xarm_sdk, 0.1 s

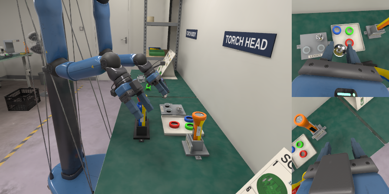R 529 -327 219, 65 -16 -74, -23 -97 0, 66. L 536 56 174, 67 0 -74, -1 -100 -1, 42. Base. Camera 702 -914 511, -26 90 -36, 96 28 2
right.set_servo_cartesian([528.9, -326.6, 219.4, -179.9, -42.0, -13.6])
right.set_gripper_position(598)
left.set_servo_cartesian([535.6, 56.4, 174.5, -179.3, -42.2, -1.1])
left.set_gripper_position(378)
base.move(0.0, 0.0, 0.0)

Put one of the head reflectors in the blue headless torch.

right.set_servo_cartesian([528.9, -326.7, 219.4, -179.9, -42.0, -13.6])
left.set_servo_cartesian([524.4, 9.1, 198.4, -179.2, -42.3, -6.9])
left.set_gripper_position(353)
base.move(-0.2, 0.0, 0.0)
